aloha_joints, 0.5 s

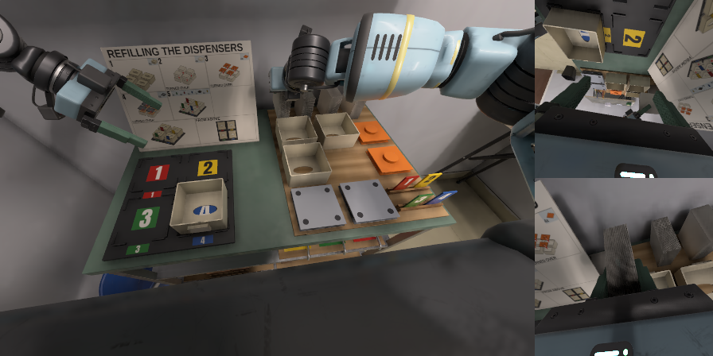R joints 129 29 -105 92 -129 61 81, 696 -130 1020, 77 3 -64, -1 -100 -5, 38. L joints 112 52 -71 90 120 -79 121, 545 206 1053, 0 -66 -75, 99 -9 7, 110. Torso joints 408. Base. Head -8 55. Camera 184 -10 1302, 57 -8 -82, -14 -99 0
[1.949, 0.911, -1.241, 1.566, 2.092, -1.383, 2.120, 1.00, 2.244, 0.506, -1.829, 1.612, -2.258, 1.057, 1.407, 0.34, 0.408, 0.000, 0.000, 0.000, -0.138, 0.958]

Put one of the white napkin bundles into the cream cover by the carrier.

[2.007, 0.699, -1.298, 1.576, 2.046, -1.231, 2.386, 1.00, 2.115, 0.591, -1.657, 2.069, -2.503, 1.097, 2.055, 0.31, 0.407, 0.000, 0.000, 0.000, -0.137, 0.958]
